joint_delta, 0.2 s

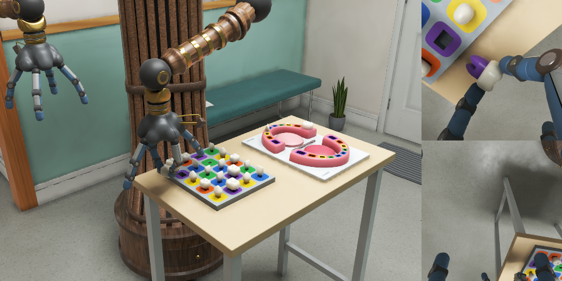R joints 74 77 -91 121 78 -96 -43, 556 -378 231, 0 0 -100, 0 100 0, 195, tips 0 -110 179, 109 0 179, 0 109 179, -109 0 179. L joints 8 79 -104 64 86 -75 -90, 761 -35 79, -3 4 -100, 84 54 0, 33, tips 0 26 179, 127 0 172, 0 -26 179, -128 0 171. Torso joints 409. Base. Camera 1860 -43 689, -89 11 -43, 13 99 -2

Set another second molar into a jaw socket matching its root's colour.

R500499499500499501500500 L492490489482501515493485t500496498i501500499m500505498r499500499 T501 B500500500
